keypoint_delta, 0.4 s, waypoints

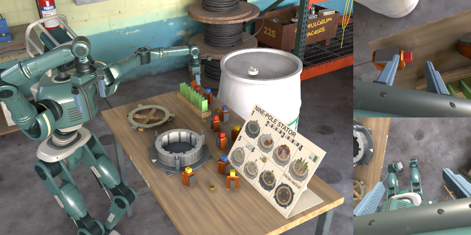R -344 669 1214, 0 100 0, -53 0 -85, 110. L 81 1045 2090, 12 99 5, -5 6 -100, 48. Base. Camera 1130, -3 53 85, 100 5 0

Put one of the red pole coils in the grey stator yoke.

R500500500 L487499522454507494553493507 B500500500
